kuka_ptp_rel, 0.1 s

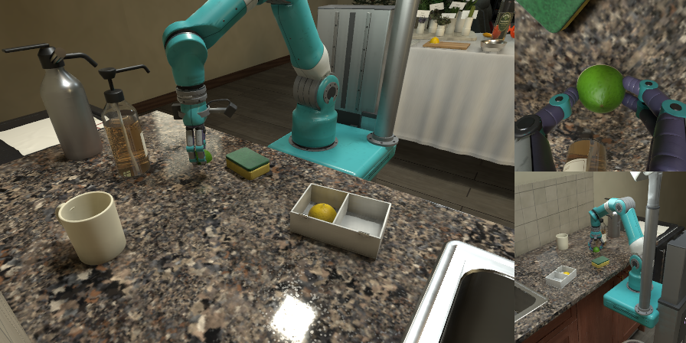R joints 11 21 99 -19 70 -70, 433 -74 59, 0 0 -100, 77 64 0, 39, tips 0 -27 122, 10 26 123, -10 27 123. Torso joints 521. Camera 829 437 389, -65 -56 -52, -64 77 -4

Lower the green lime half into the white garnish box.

PTP_REL {A1 -3.45, A2 -0.99, A3 0.86, A4 -0.06, A5 0.03, A6 3.24}
GRIP(24.0)
